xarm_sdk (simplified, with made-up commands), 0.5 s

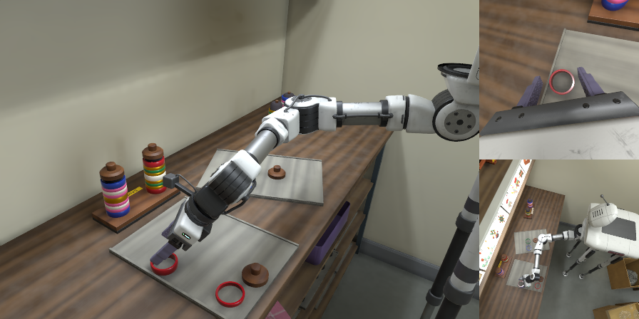R 684 545 67, 57 29 -77, 46 -89 1, 69. Base. Camera 241 943 588, 48 -74 -47, -83 -55 3
arm.set_servo_cartesian([684.2, 544.8, 67.3, 179.6, -39.8, 27.8])
arm.set_gripper_position(534)
base.move(0.0, 0.0, 0.0)

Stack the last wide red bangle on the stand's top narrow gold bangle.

arm.set_servo_cartesian([684.0, 545.9, 28.2, 179.6, -39.8, 27.8])
base.move(-0.1, 0.1, 0.0)
